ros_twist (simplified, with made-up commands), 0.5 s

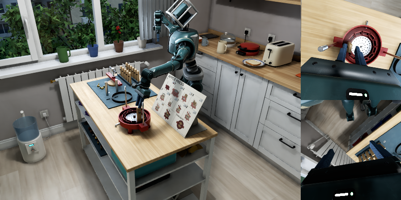R 249 -151 360, -1 0 -100, -1 100 0, 110. L 395 786 194, 29 17 -94, 50 -87 0, 25. Base. Camera 315 2151 1000, 0 -87 -49, -100 0 -1

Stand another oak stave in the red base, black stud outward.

right_twist: {linear: {x: 0.000, y: 0.000, z: 0.000}, angular: {x: 0.00, y: 0.00, z: 0.00}}
right_gripper: {position: 0.110}
left_twist: {linear: {x: 0.046, y: -0.192, z: 0.044}, angular: {x: -0.01, y: 0.02, z: -0.33}}
left_gripper: {position: 0.025}
cmd_vel: {linear: {x: 0.000, y: 0.000}, angular: {z: 0.000}}
